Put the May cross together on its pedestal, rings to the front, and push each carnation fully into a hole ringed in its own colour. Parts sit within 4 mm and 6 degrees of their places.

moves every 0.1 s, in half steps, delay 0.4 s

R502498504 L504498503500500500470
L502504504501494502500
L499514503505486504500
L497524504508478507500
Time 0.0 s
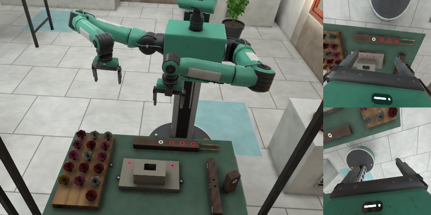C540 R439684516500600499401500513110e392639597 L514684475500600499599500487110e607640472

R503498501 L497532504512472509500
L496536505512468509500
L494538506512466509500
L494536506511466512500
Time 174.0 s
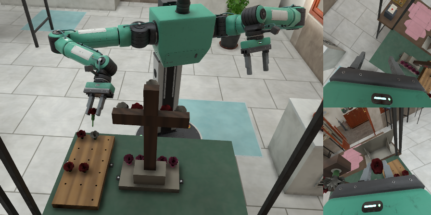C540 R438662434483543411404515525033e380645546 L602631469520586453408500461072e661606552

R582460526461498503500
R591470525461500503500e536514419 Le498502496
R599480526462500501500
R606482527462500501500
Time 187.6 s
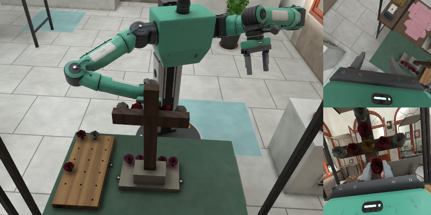C540 R491672447493468406400500508032e404666510 L602631469520586453408500461072e661607552

R501496493
R499498503500500500500
hold
R501498502
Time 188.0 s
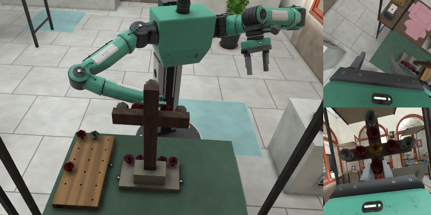C540 R496669442495457410400499506032e410668505 L602631469520586453408500461072e661606552

R501498497
R499498494
R499498489
R499498485
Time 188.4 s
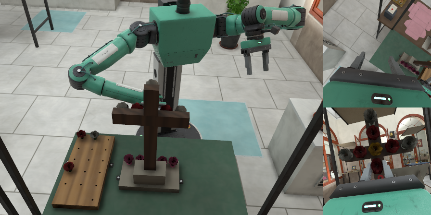C540 R496669441495457410400499506032e410668505 L602631469520586453408500461072e661606552

R499498482
R499498482
R500498479
R498498476
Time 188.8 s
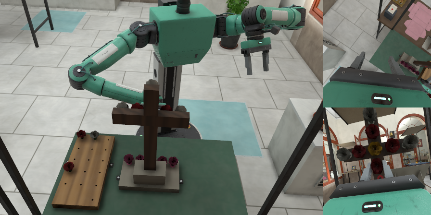C540 R495669439495457410400499506032e410668505 L602631469520586453408500461072e661606552

hold
R498498483
hold
hold
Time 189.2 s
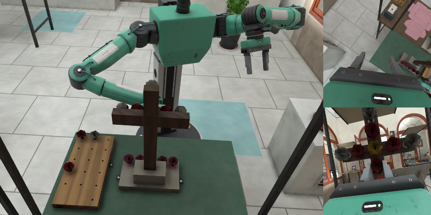C540 R495669437495457410400499506032e410668504 L602631469520586453408500461072e661606552

R498498480
R497498470e509492491
R496496463
R497496465
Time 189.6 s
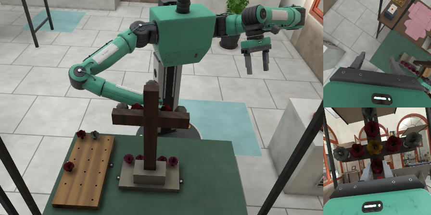C540 R495670436495457410400499506032e411668504 L602631469520586453408500461072e661607552

R497496474
R497498479
R499498489
R497498499
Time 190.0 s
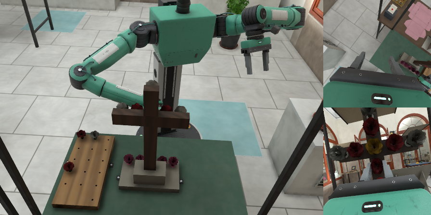C540 R495669432496456410400499506033e411667503 L602631469520586453408500461072e661607552

R498498501
hold
hold
hold
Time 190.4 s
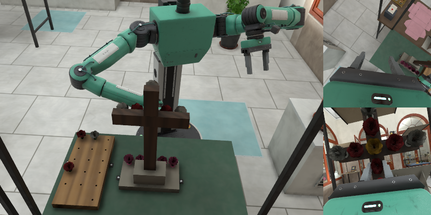C540 R495669432495456410400499506032e412667503 L602631469520586453408500461072e661607552

R499498498500500500511
hold
hold
hold
